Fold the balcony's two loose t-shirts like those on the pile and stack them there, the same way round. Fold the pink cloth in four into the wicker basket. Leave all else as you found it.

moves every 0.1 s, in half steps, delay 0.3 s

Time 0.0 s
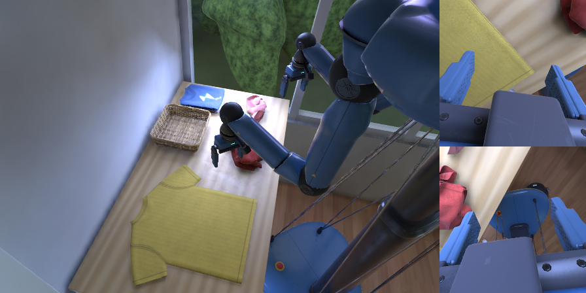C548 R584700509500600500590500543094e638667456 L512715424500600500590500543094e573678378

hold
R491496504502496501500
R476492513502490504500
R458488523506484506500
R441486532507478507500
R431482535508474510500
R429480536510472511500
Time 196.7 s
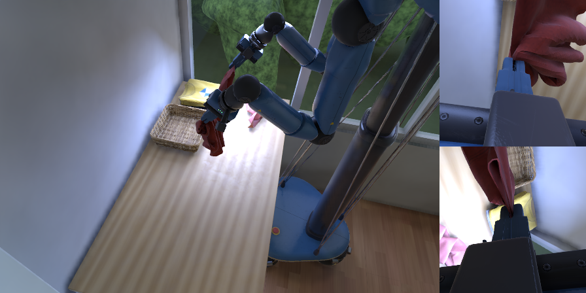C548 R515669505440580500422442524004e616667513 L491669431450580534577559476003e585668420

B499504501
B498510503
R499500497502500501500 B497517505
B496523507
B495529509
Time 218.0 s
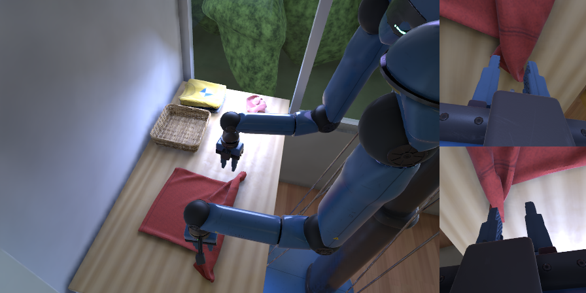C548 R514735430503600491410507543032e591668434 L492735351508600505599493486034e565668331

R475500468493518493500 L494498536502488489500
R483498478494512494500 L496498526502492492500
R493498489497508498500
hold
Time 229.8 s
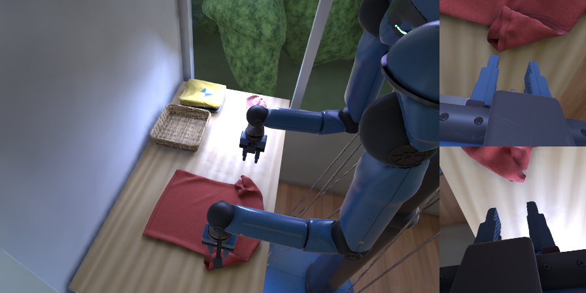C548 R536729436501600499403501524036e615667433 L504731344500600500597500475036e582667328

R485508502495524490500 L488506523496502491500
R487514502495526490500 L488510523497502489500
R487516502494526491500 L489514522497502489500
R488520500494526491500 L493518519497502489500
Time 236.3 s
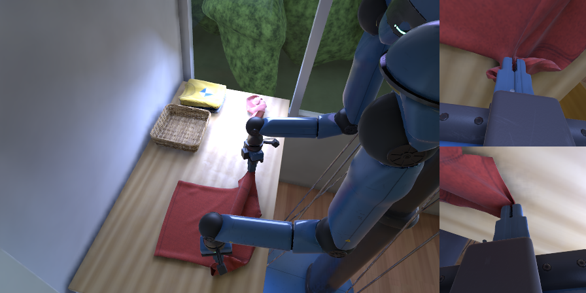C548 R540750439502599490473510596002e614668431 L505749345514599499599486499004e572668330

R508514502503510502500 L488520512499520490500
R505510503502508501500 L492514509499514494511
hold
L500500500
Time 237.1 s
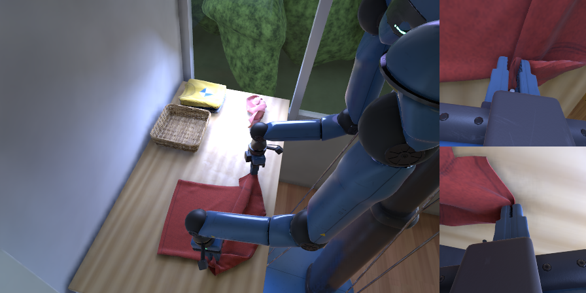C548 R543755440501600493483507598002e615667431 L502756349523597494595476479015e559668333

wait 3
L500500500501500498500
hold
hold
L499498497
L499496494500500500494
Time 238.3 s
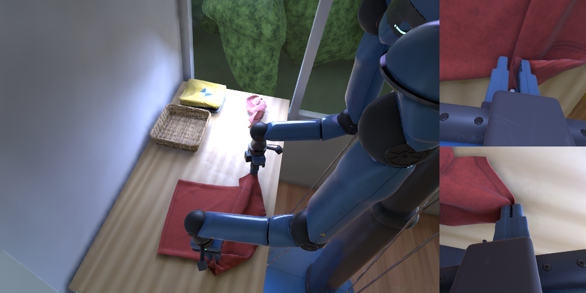C548 R543755440501600493483507598002e615667431 L501755348524597495595475479015e559668333

L500498500499500502497
hold
L500500500500500500503
L500500500
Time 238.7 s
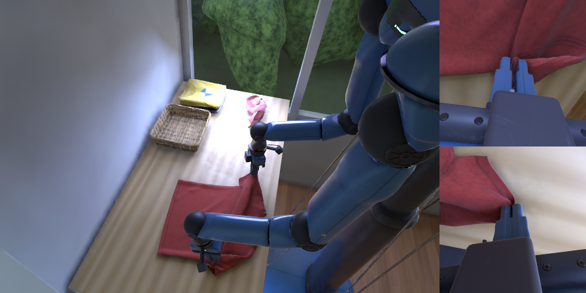C548 R543755440501600493483507598002e615667431 L501755347524597495595476479004e559668333

L500500500500500500495
hold
hold
hold
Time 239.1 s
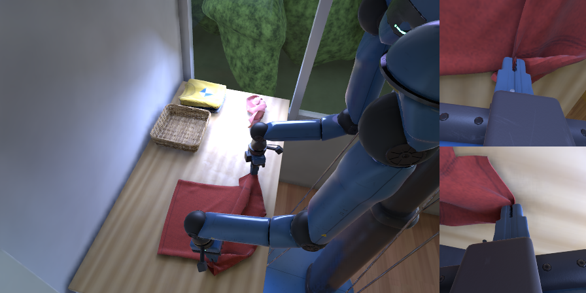C548 R543755440501600493483507598002e615667431 L501755347523597495595476479004e559668333

hold
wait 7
L502492497502496501500
L504486493501492503500
L507480488501486506500
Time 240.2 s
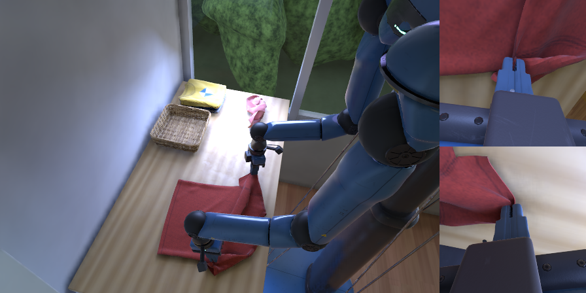C548 R543755440501600493483507598002e615667431 L501755348523597494595476479003e559668333

L507474485502484508500
L506476487500486507500
L504484490500490504500
L500492496
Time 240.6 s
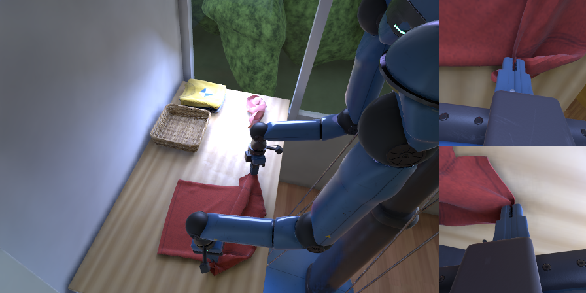C548 R543755440501600493483507598002e615667431 L502752346521598497596479484003e563668332

L501498498500498500500
L500500500
hold
hold
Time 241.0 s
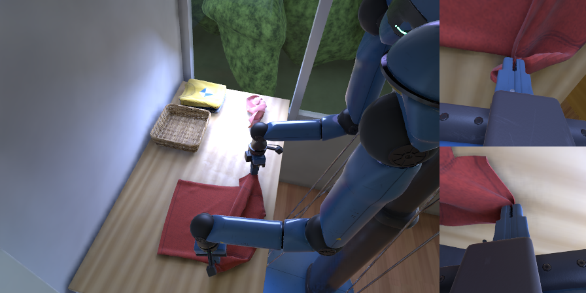C548 R543755440501600493483507598002e615667431 L503748344518598499598482492003e568668331

hold
L500508504500504504500
R500502500 L498518508500510507500
R500506500 L495528511501516510500
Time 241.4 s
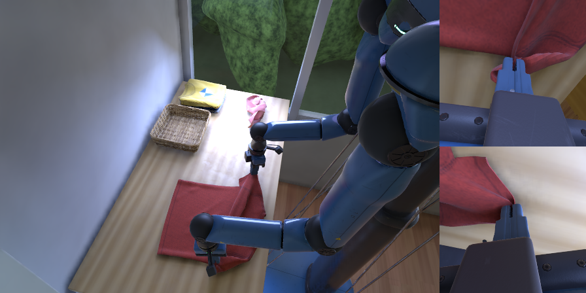C548 R543755440501600493483507598002e615667431 L503748344518598499598482492003e568668331

R500506500 L492534516502518513500
R500506500 L493530515503516511500
L496522510502512508510
L499510506501506506509
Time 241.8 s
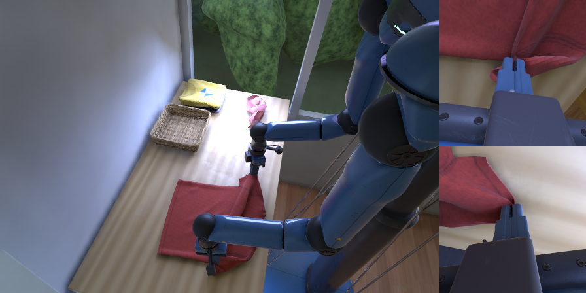C548 R543756440501600493483507598002e615667431 L502753346512599498598488483003e569668331

L499504502
hold
R500500500501500498510 L500500500500500500512
R500500500501500498507
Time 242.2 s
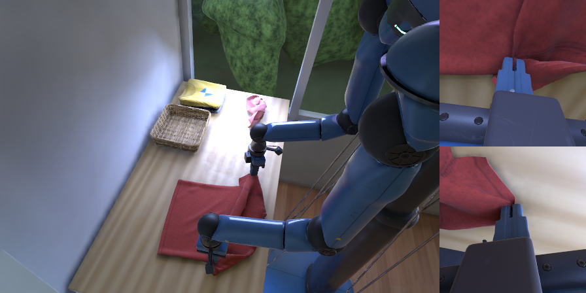C548 R543757440501600493483507598002e615667431 L501757348507600498597493476013e569668331

R500500500
hold
hold
hold
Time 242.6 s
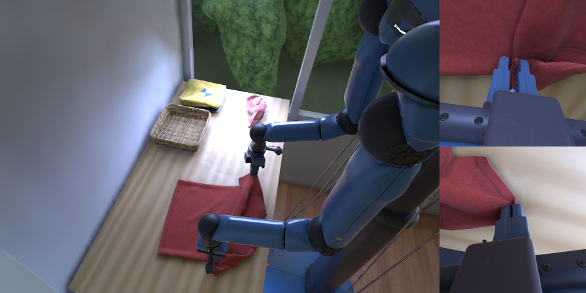C548 R543757440502600493483507598002e614668431 L501757348507600498597493476019e569668331

R500500500500500500508 L500502500500500500512
hold
hold
L501500498
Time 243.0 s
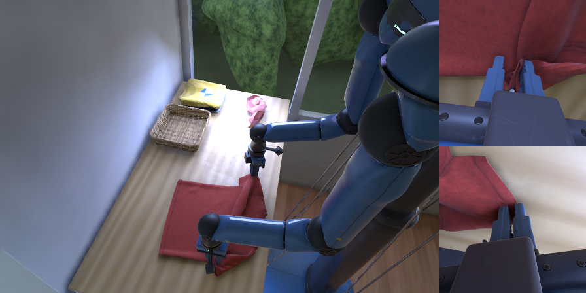C548 R543757440502600493483507598008e614668431 L501757348507600498597493476036e569668331

L501500498500500500510
hold
hold
hold
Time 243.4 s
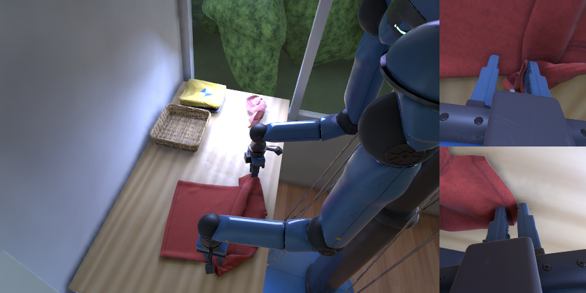C548 R543757440502600493483507598016e614668431 L501757348507600498597493476043e569668331

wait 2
R510498513499498502500 L496484502
R519494526501494503500 L492464505500502500497
R521484520502488504500 L488450512503502502500
R515472509503480502503 L481444519504500505496
R513456498505474503500 L475446529504500505500
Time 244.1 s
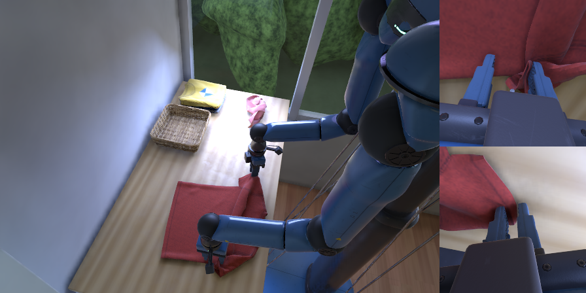C548 R543757441501600493483507598016e615667431 L501756348507600498597493476046e569668330

R506446490506472506504 L471454536507500504500
R502450485506472506500 L471466536509500505500
R501460479504470505500 L475478536507500504495
R499470471500470504500 L479486534505500503500
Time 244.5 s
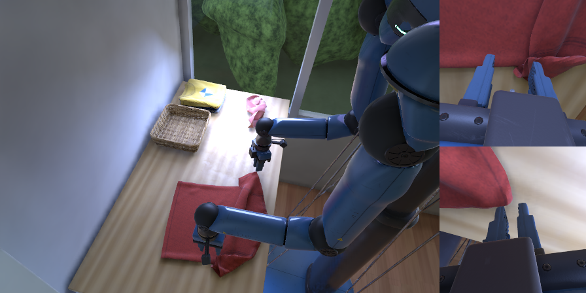C548 R547750443499600495469504595016e621666429 L497744352504600501597496475046e570668330

R496478460498470503500 L482492529503500502500
R493480451496470502500 L485496528504500500500
R491482443496470502500 L487498529504500500500
R489486434495470504500 L488496528503500502500
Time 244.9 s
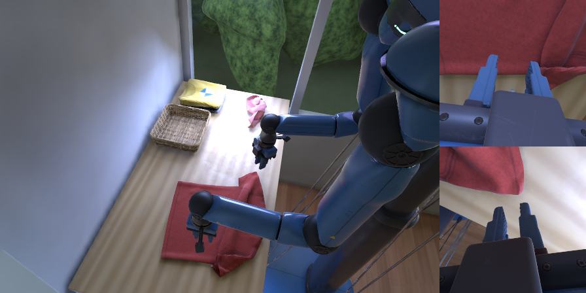C548 R547741439496600498448500586020e627665430 L491739360501600506597500475039e566668332

R486490431495470504500 L489496526503500502496
R487492429496470502500 L490498527504500500500
R487496429496470502500 L492500528504500500495
R487500429496472502500 L494502529503500502500
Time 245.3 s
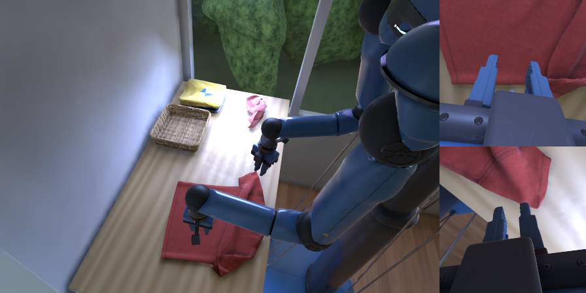C548 R545737424494600494428500569020e626665437 L488738367500600508597502475039e562668334

R487502429496474502500 L496504530
R489506430497474501500 L497506528
R487510426497474501500 L497506528500500500497
R486514423496476500500 L498510529
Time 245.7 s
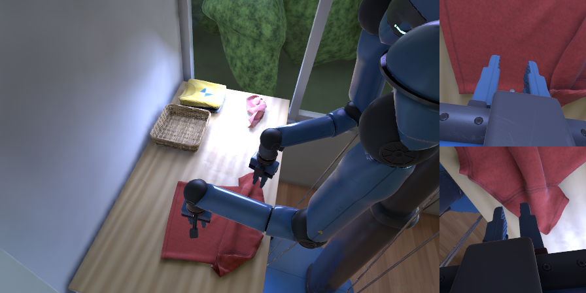C548 R542736411494599491416500554020e621666440 L486738373499599511597504475034e560668335

R488516424496476500500 L498512529
R489514437497480501500 L500510523
R492512455497486501500 L501506517
R496506476 L502502508
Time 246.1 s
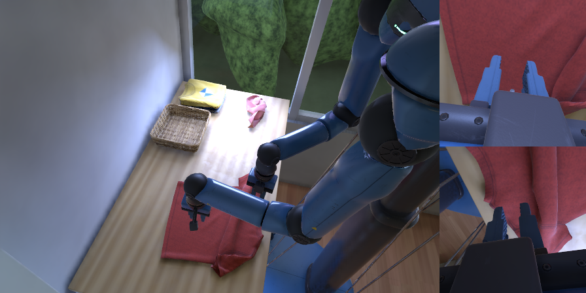C548 R539739392496599488406500534020e609668438 L486740380499599511597504475031e556667338

hold
hold
hold
L500500500
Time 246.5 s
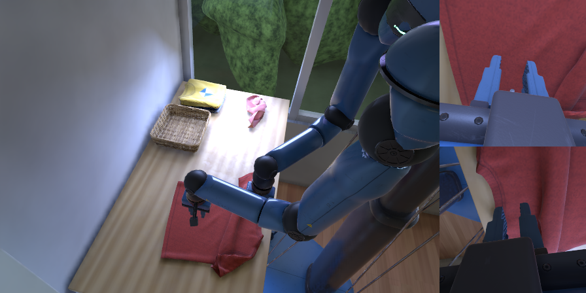C548 R538741384497599487403500525020e605668436 L486741383499599511597504475031e555667339

hold
R500506500 L500506500500500500504
R498514499502498501500 L501514503498498499500
R495526497504498500500 L501526506497496498512
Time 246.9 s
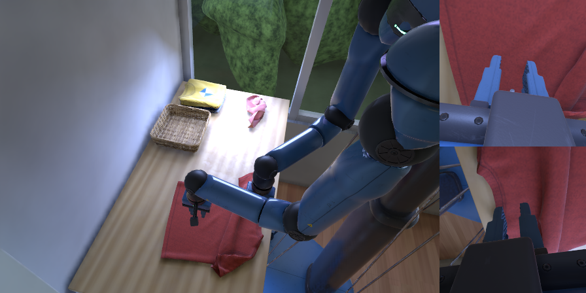C548 R538741384497599486403500526020e605668436 L486741383499599511597504475031e555667338

R493538493506500499500 L502536508497494498500
R491544492506500499500 L502544508497492498520
R490544494506500499500 L502546508494492499500
R491540495506500499500 L502540508494492499504
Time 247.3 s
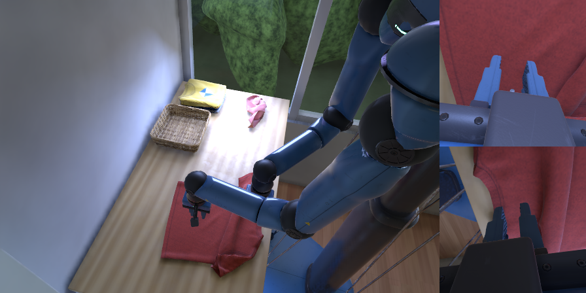C548 R537746383497599488403500525020e604668435 L486746384500600509597502477038e553667340

R496530495 L503530507
R499518497503500499500 L502518504498498499500
R498506499 L502506501500498500500
hold
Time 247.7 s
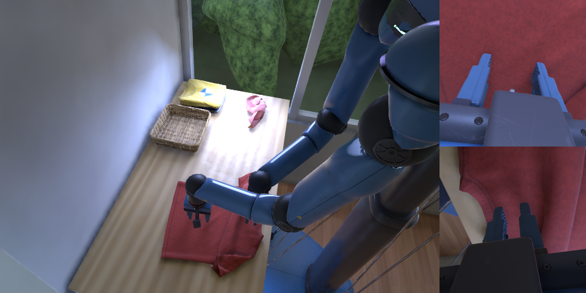C548 R535756382498600493403500525020e597668430 L487756386501600505598500483055e548665344

hold
hold
hold
R500502500 L500502500
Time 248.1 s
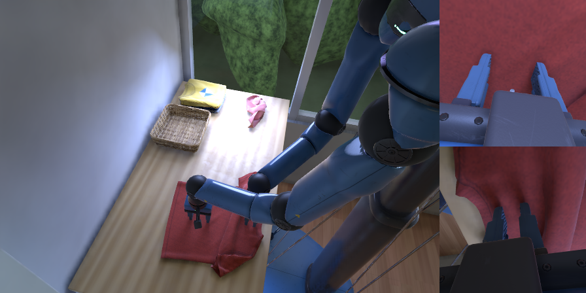C548 R535757382498600493403500525020e596668430 L487757386501600505599500484055e548665344

R500504500 L500504500
L500504500
R501502498 L500504500
L500504500
R500502500 L498504503
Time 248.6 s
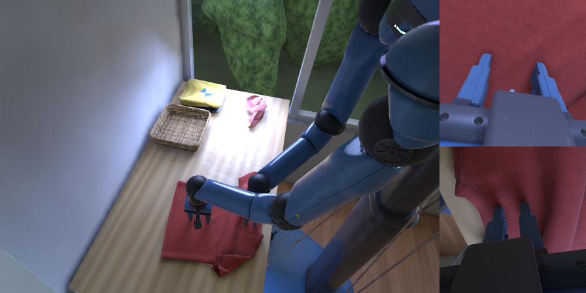C548 R535757382498600493403500525020e596668429 L487757386501600505599500484055e547665344

R500504500 L493504507500502500500
L489504510500504500500
R499504502 L488504509500506500500
L487502510
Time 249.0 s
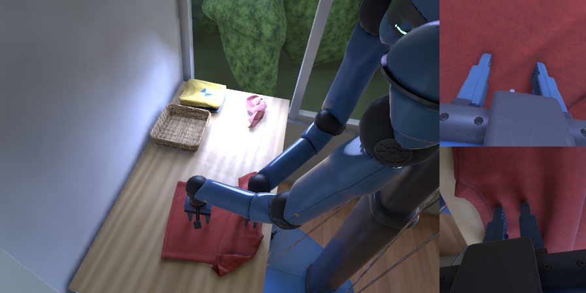C548 R535758382498600493403500525020e596668429 L486758387501600505599500483055e547665345

R500504500 L489504510500504500500
L488504512500504500500
L488502512500504500500
R499502502 L487502510500504500500
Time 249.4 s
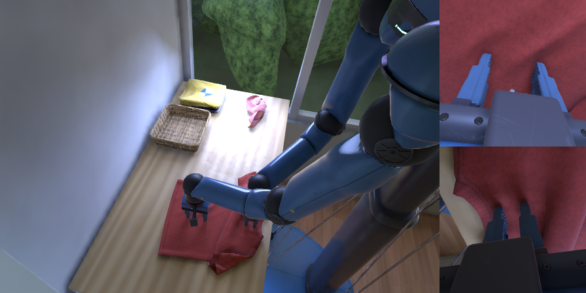C548 R535758382498600493403500525020e595668429 L484758389501600505598500480055e543663347

L487502510500504500500
L489504510500504500500
R500504500 L489502510500506500500
L489502510
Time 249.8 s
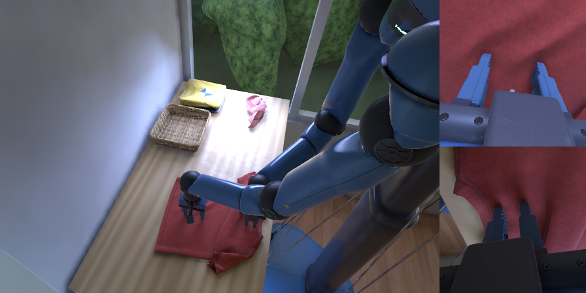C548 R535758382498600493403500525020e595668429 L481758391501600505597500477055e540662350

L487502510503504499500
L487502510503504499500
R500502500 L489504510500504500500
L488504512500504500500
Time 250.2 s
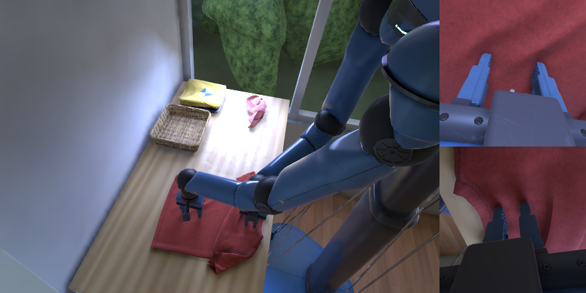C548 R535758382498600493403500525020e595668429 L479758393501600505597500474055e536660352

R500504500 L488502512500504500500
L488502512500506500500
L488502509
L490502508
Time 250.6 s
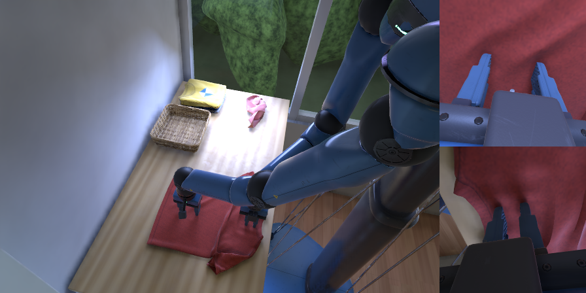C548 R535758382498600493403500525020e595668429 L476758395502600505596500471055e532657355

L495502504500502500500
hold
hold
hold
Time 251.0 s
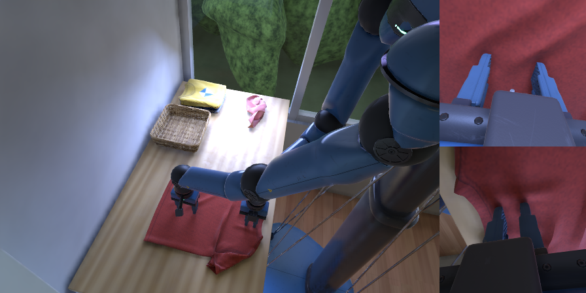C548 R535758382498600493403500525020e595668429 L474758397502600505595500469055e528654358

R500486504 L502484497500494500497
R499466509500500500504 L505466491502486501504
R499450513 L509452485502480501500
R498446518500504500505 L515446479500474500500
R495456523500510500500 L518456474498470499500
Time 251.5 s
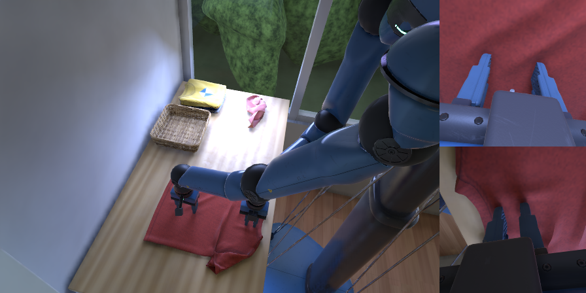C548 R535756382498600493403500525020e597668430 L474755397501600505596500471055e533657355

R493466526500516500500 L516468470498470499500
R491472530500518500500 L515476467498470499500
R491476530500518500500 L516480466497468498497
R488480530500518500500 L518482464497468498500
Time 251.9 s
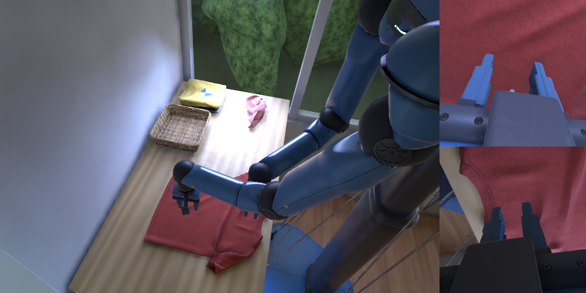C548 R534746386498600493404500528025e600668433 L477746393500600505599500488049e540662349

R489482533500518500503 L518482464498470499500
R489482533500520500500 L519486462498470499500
R489484533502520501504 L520488460498470499500
R487488532502518501500 L519490462497470501500
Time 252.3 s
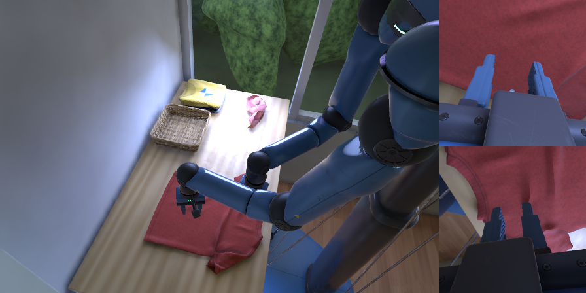C548 R532741393497600493409500541025e603668435 L480741385500600503599500512046e548665343

R487490529500518500504 L519494465496470500496
R488490528500518500500 L520496468497470498500
R488490528500518500500 L522498469498470499500
R488492528500516500500 L521498470497470501500
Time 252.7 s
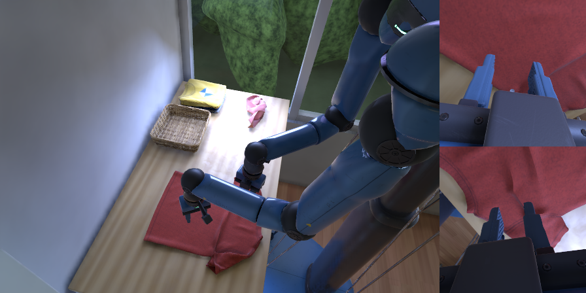C548 R529737401496600494417500556030e605668435 L485738376499600502593500537046e556667337

R489492526500516500500 L519500472496470502500
R488492523502516501500 L521500473496470502500
R488494523502514501503 L521500473496470502500
R488494523499514502500 L521502473496470502500
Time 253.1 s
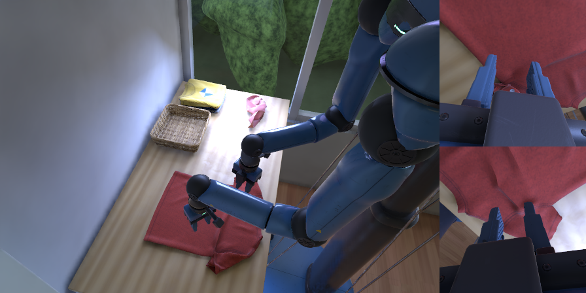C548 R527735407495600494425500566030e605668435 L489738369499600500582501558042e562668334

R488494523499514502500 L521502473497470501497
R488494523500514500500 L523502474497470501500
R486494522500516500500 L522502476496470502500
R487496520499516502500 L522502476496470502500
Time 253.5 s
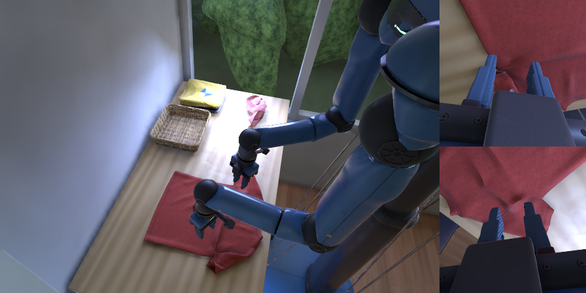C548 R524734411494600494432500574030e605668434 L494738364498600497568504573042e567668332

R487496520499514502500 L524502477496470502500
R487496520499514502500 L525504478496470502500
R487496520502514501500 L525504478496470502500
R488498519502516501500 L524504480497470501497
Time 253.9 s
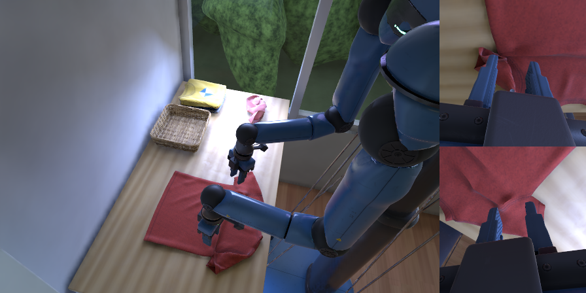C548 R521732417492600494442500582033e604668434 L499738357498600494546506588039e574668328

R487498518499514502500 L524506480497472501500
R489500514499512502500 L519506484499478502500
R492500509500508500500 L513506490499484502500
R495498504500504500500 L508502495497490501500
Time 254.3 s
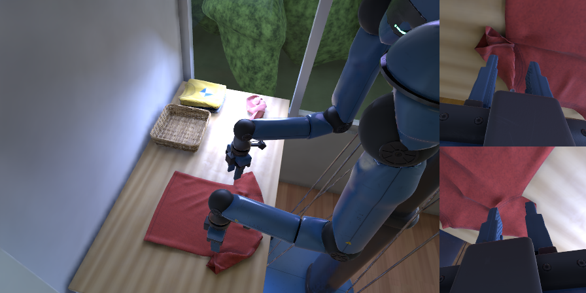C548 R518732421491599495452500588033e603668434 L505739353498600491525509596039e579668326

hold
R500500500 L500500500500500500500
hold
hold
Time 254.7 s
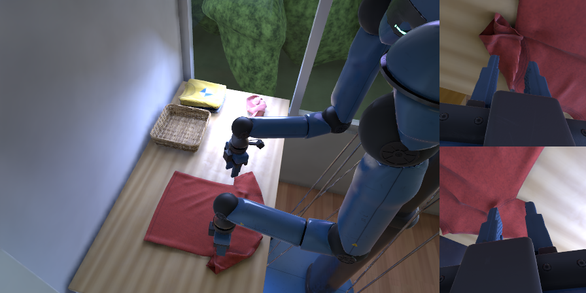C548 R517732423490599495457500590033e602668433 L507740351498599490514511598036e580668326

hold
L503508499496500500500
L506520499490498501500
L506530499485496502500
L505538496482496503497
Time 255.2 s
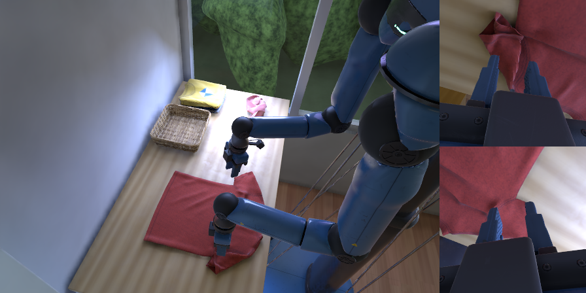C548 R517732423490599495457500590033e602668433 L507741351498599488514512598036e580668326

L502544497487498502500
L502544497494498501500
L499534497
L499524497500500500500
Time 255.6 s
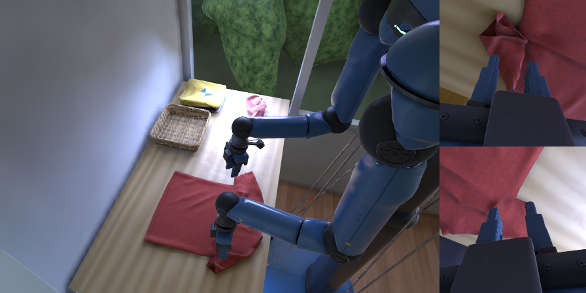C548 R517732423490599495457500590033e602668433 L508748350497597478512523597036e578668326

L501512498
hold
L500500500500500500497
L500500500500500500496
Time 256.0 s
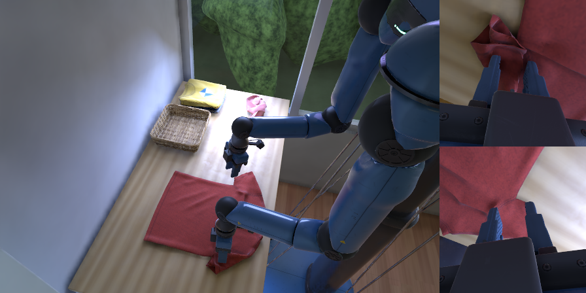C548 R517732423490599495457500590033e602668434 L508755349497597476511524596033e575668327

hold
L500498500500500500503
hold
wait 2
L500500500500500500494
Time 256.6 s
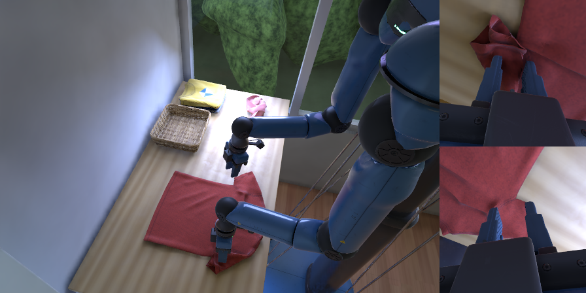C548 R517732423490599495457500590033e602668433 L508755349497597476511524596029e575668327

hold
L500502500
hold
L500500500500500500495
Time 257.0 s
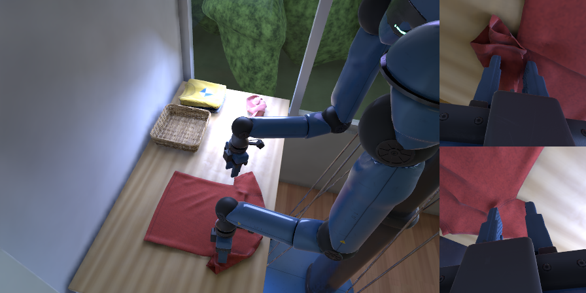C548 R517732423490599495457500590033e602668433 L508755349497597476511524596026e575668327

hold
hold
hold
L500500500500500500494
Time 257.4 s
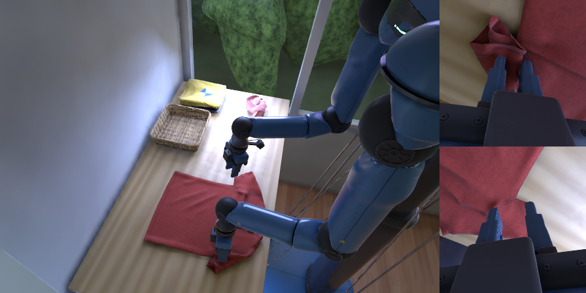C548 R517732423490599495457500590033e602668433 L508756349497597476511524596021e575668327

L500502500
hold
hold
L502500501500500500495
hold
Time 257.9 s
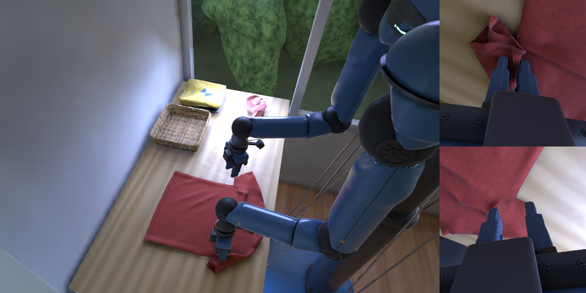C548 R517732423490599495457500590033e602668433 L508756349497597476511524596015e574668327

hold
L500500500
L500500500500500500497
hold
L500500500500500500495
